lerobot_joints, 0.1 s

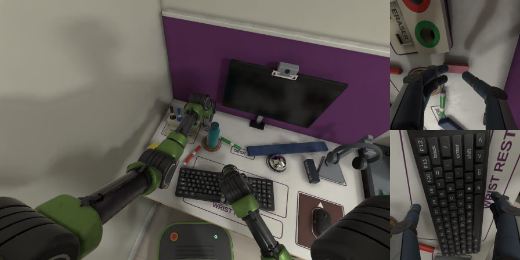R joints -29 -28 128 -25 -68 -140, 328 -136 800, 0 0 -100, -99 15 0, 126, tips 0 -75 145, 12 74 147, -12 74 147. L joints -24 35 54 12 -50 169, 667 -75 798, -5 -7 -100, 85 -53 0, 26, tips 0 22 146, 12 -21 146, -12 -21 146. Torso joints 607. Base. Head 0 57. Camera 103 -1 1599, 54 0 -84, 0 -100 0
{"right_j1.pos": -28.7, "right_j2.pos": -28.2, "right_j3.pos": 128.4, "right_j4.pos": -24.8, "right_j5.pos": -68.0, "right_j6.pos": -140.2, "right_grip.pos": 100, "right_thumb_x.pos": 0.0, "right_thumb_y.pos": -75.3, "right_thumb_z.pos": 145.5, "right_index_x.pos": 11.5, "right_index_y.pos": 74.0, "right_index_z.pos": 146.7, "right_middle_x.pos": -11.5, "right_middle_y.pos": 74.1, "right_middle_z.pos": 146.5, "left_j1.pos": -24.2, "left_j2.pos": 35.0, "left_j3.pos": 54.3, "left_j4.pos": 11.8, "left_j5.pos": -50.5, "left_j6.pos": 169.4, "left_grip.pos": 20, "left_thumb_x.pos": 0.0, "left_thumb_y.pos": 22.2, "left_thumb_z.pos": 145.7, "left_index_x.pos": 11.5, "left_index_y.pos": -20.6, "left_index_z.pos": 146.3, "left_middle_x.pos": -11.5, "left_middle_y.pos": -20.8, "left_middle_z.pos": 146.4, "t1.pos": 606.9, "forward.pos": 0.0, "left.pos": 0.0, "turn_left.pos": 0.0, "pan.pos": 0.0, "tilt.pos": 57.1}

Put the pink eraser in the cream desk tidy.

{"right_j1.pos": -28.7, "right_j2.pos": -28.2, "right_j3.pos": 128.4, "right_j4.pos": -24.8, "right_j5.pos": -68.0, "right_j6.pos": -140.2, "right_grip.pos": 100, "right_thumb_x.pos": 0.0, "right_thumb_y.pos": -75.5, "right_thumb_z.pos": 145.4, "right_index_x.pos": 11.5, "right_index_y.pos": 74.0, "right_index_z.pos": 146.7, "right_middle_x.pos": -11.5, "right_middle_y.pos": 74.0, "right_middle_z.pos": 146.6, "left_j1.pos": -24.2, "left_j2.pos": 35.0, "left_j3.pos": 54.3, "left_j4.pos": 11.8, "left_j5.pos": -50.5, "left_j6.pos": 169.4, "left_grip.pos": 42, "left_thumb_x.pos": 0.0, "left_thumb_y.pos": 38.5, "left_thumb_z.pos": 145.7, "left_index_x.pos": 11.5, "left_index_y.pos": -37.4, "left_index_z.pos": 146.3, "left_middle_x.pos": -11.5, "left_middle_y.pos": -37.5, "left_middle_z.pos": 146.4, "t1.pos": 606.9, "forward.pos": -0.1, "left.pos": -0.1, "turn_left.pos": 0.0, "pan.pos": 0.1, "tilt.pos": 57.0}
